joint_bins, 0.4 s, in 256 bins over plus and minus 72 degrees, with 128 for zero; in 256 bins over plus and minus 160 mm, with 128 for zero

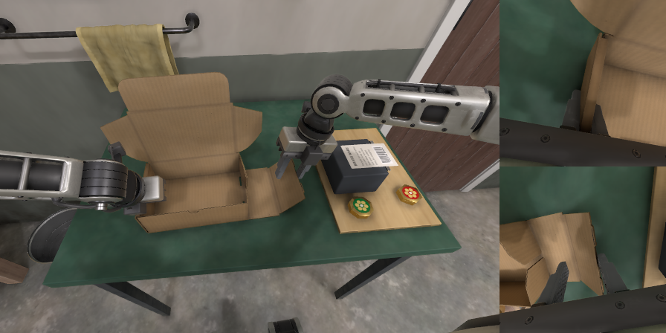R joints 75 47 -91 102 86 -71 52, 434 -154 65, 0 23 -97, 3 -97 -23, 45. L joints 92 43 -127 115 -137 55 -85, 442 186 18, 44 0 -90, 1 -100 0, 9. Torso joints 398. Base. Head -8 50. Camera 115 -11 487, 64 -9 -76, -14 -99 0

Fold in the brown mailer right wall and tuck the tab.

125 129 130 128 131 133 127 15 128 128 128 128 128 128 128 14 128 128 128 128 128 128
